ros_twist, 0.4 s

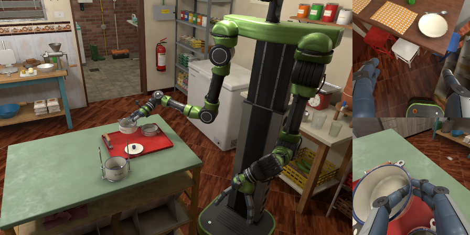R 373 -679 984, 52 -61 -60, -76 -65 0, 0, tips 0 -6 145, 12 7 146, -12 9 147. L 587 206 1001, 56 5 -82, 0 -100 -6, 126, tips 0 75 145, 12 -74 147, -12 -74 147. Base. Camera 1281 497 1814, -66 -57 -48, -66 75 2

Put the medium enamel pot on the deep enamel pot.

right_twist: {linear: {x: 0.047, y: 0.013, z: 0.019}, angular: {x: 0.02, y: -0.02, z: 0.13}}
right_gripper: {position: 0.001}
right_thumb: {thumb_x: 0.000, thumb_y: 0.000, thumb_z: 0.000}
right_index: {index_x: 0.000, index_y: 0.000, index_z: 0.000}
right_middle: {middle_x: 0.000, middle_y: 0.000, middle_z: 0.000}
left_twist: {linear: {x: 0.000, y: 0.000, z: 0.000}, angular: {x: 0.00, y: 0.00, z: 0.00}}
left_gripper: {position: 0.126}
left_thumb: {thumb_x: 0.000, thumb_y: 0.000, thumb_z: 0.000}
left_index: {index_x: 0.000, index_y: 0.000, index_z: 0.000}
left_middle: {middle_x: 0.000, middle_y: 0.000, middle_z: 0.000}
cmd_vel: {linear: {x: 0.000, y: 0.000}, angular: {z: 0.000}}
